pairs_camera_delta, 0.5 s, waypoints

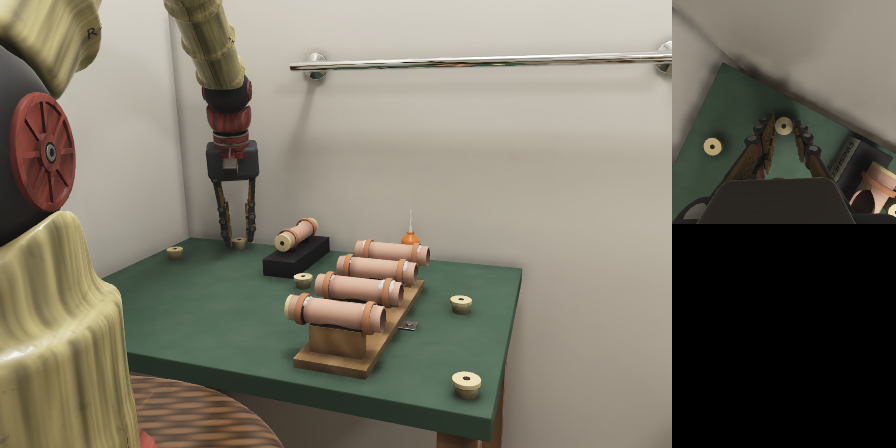R -189 16 1122, 0 89 45, 99 -7 15, 28. Camera 336, -2 -97 -26

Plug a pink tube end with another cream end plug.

position x=+16 y=-32 z=-58 rotation rx=-14.7 ry=-8.1 rz=-6.0 grip=-8
